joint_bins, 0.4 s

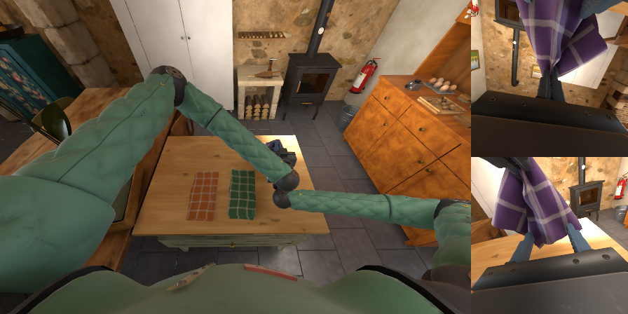R joints 39 54 -89 123 -49 -78 105, 649 -214 959, 100 -4 -5, -4 -100 0, 65. L joints 88 -1 -124 112 5 -107 -54, 658 -201 1067, 99 -4 -16, 4 100 1, 3. Torso joints 855. Base. Head 0 50. Camera 140 -6 1609, 64 0 -77, 0 -100 0

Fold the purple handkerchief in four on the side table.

128 130 128 128 128 129 128 162 128 128 128 128 128 128 128 12 128 128 128 128 128 128
